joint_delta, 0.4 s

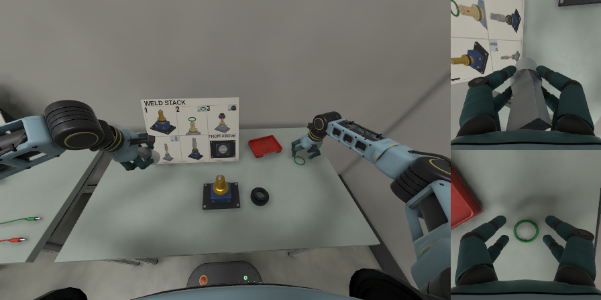R joints 69 51 -80 63 77 -69 115, 584 -401 42, 15 -3 -99, -20 -98 0, 60, tips 19 -38 131, 19 38 131, -19 38 131, -19 -38 131. L joints 100 76 -93 133 76 -76 62, 451 240 233, 44 -6 -90, -90 -5 -43, 29, tips 19 23 131, 19 -22 131, -19 -22 131, -19 23 131. Torso joints 690. Base. Camera 132 -4 607, 66 -3 -75, -5 -100 0

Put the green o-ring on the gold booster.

R472482500471495532492501t500500500i500500500m500501500r500500500 L501500501501501499500485t498474490i501540476m501538479r501459475 B500500500
